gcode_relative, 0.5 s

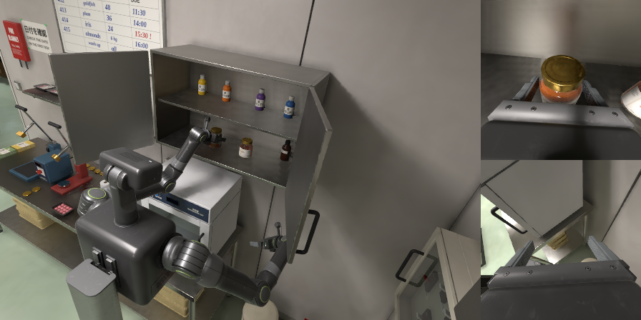R 606 -323 1104, 30 72 -62, 84 -50 -18, 110. L 795 94 1518, 91 0 -42, 0 -100 0, 86. Camera -401 -579 2194, 79 34 -51, 45 -89 10

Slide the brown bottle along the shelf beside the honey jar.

T1 G91 G1 X0.3 Y0.1 Z-0.1
T2 G91 G1 X2.0 Y1.4 Z0.2
